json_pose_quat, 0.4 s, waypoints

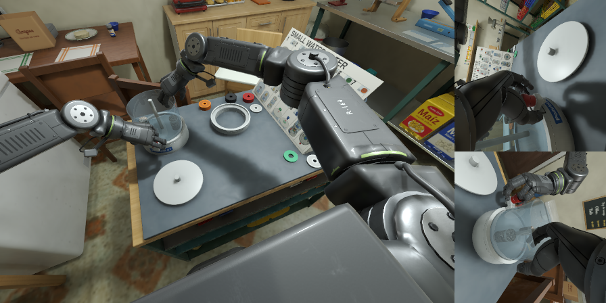R 653 -37 156, 41 11 -91, -26 97 0, 44, tips 13 11 105, 20 68 105, 6 68 106, -8 34 52, -18 34 47. L 537 71 93, 36 -20 -91, 48 88 0, 45, tips 12 -12 104, 21 -73 105, 5 -66 106, -8 -34 52, -18 -34 46. Base. Head -22 54. Camera 125 -27 532, 55 -22 -81, -37 -93 0
{"right": {"position": [0.653, -0.037, 0.156], "rotation": [0.216, -0.127, 0.968, 0.028], "gripper": 0.044, "thumb": [0.013, 0.011, 0.105], "index": [0.020, 0.068, 0.105], "middle": [0.006, 0.068, 0.106], "ring": [-0.008, 0.034, 0.052], "little": [-0.018, 0.034, 0.047]}, "left": {"position": [0.537, 0.071, 0.093], "rotation": [0.207, 0.243, 0.946, -0.054], "gripper": 0.045, "thumb": [0.012, -0.012, 0.104], "index": [0.021, -0.073, 0.105], "middle": [0.005, -0.066, 0.106], "ring": [-0.008, -0.034, 0.052], "little": [-0.018, -0.034, 0.046]}, "base": [0.000, 0.000, 0.000], "head": [-0.379, 0.937]}

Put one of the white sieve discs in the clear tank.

{"right": {"position": [0.652, -0.037, 0.157], "rotation": [0.217, -0.127, 0.968, 0.028], "gripper": 0.075, "thumb": [0.013, -0.005, 0.105], "index": [0.020, 0.084, 0.105], "middle": [0.006, 0.084, 0.106], "ring": [-0.008, 0.034, 0.055], "little": [-0.017, 0.033, 0.049]}, "left": {"position": [0.535, 0.072, 0.094], "gripper": 0.041, "thumb": [0.013, -0.013, 0.104], "index": [0.020, -0.067, 0.105], "ring": [-0.008, -0.034, 0.055], "little": [-0.018, -0.034, 0.048]}}
